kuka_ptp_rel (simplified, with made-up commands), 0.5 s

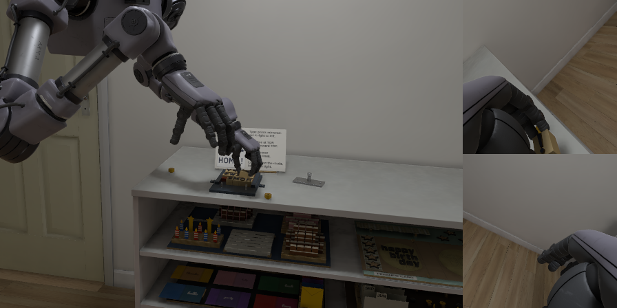R joints 12 36 131 -147 99 -157, 430 -247 345, 0 0 -100, 100 0 0, 96, tips 15 -12 123, 26 105 124, 5 106 125, -16 106 122, -40 102 103. L joints -45 32 120 7 -36 26, 258 380 95, 0 0 -100, -100 0 0, 27, tips 13 -25 124, 22 -68 126, 5 -68 125, -12 -43 56, -28 -40 51. Torso joints 783. Base. Camera 845 -1007 558, -41 88 -26, 90 43 4

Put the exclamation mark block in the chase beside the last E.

R: PTP_REL {A1 0.00, A2 -0.09, A3 0.01, A4 -0.06, A5 0.02, A6 -0.03}
L: PTP_REL {A1 -0.91, A2 -10.42, A3 -7.05, A4 -27.46, A5 0.39, A6 31.65}
L: GRIP(12.3)
L: SET_thumb({thumb_x 1.4, thumb_y 0.0, thumb_z -0.6})
